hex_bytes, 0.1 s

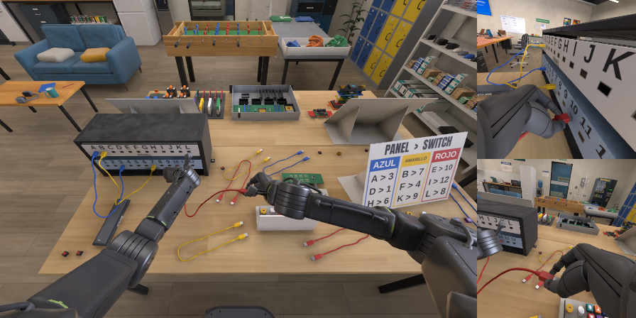R 32 508 322, -52 85 9, 18 0 98, 3, tips 16 27 104, 17 48 106, 5 38 53, -8 36 47, -18 35 42. L -276 651 524, -2 69 72, 100 0 3, 1, tips 11 -31 104, 13 -51 105, 6 -38 53, -9 -36 47, -18 -35 43. Base. Head 0 48. Camera 742, 0 74 67, 100 0 0

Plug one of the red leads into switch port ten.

800800800800800800FFF800800800800800800800800800800800800800800800800800800800800800FFF8008408267F37CD826800800800800800800800800800800800800800800
